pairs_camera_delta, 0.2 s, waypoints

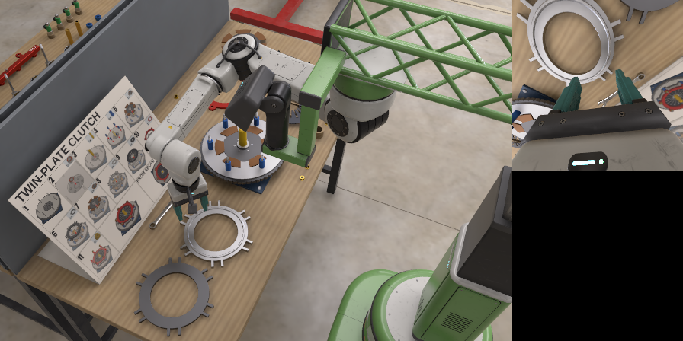R -180 110 1384, 0 61 79, -90 34 -27, 64. Base. Camera 1250, 0 -62 -79

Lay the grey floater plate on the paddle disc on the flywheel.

position x=-14 y=+28 z=-12 rotation rx=-0.2 ry=-11.2 rz=-14.3
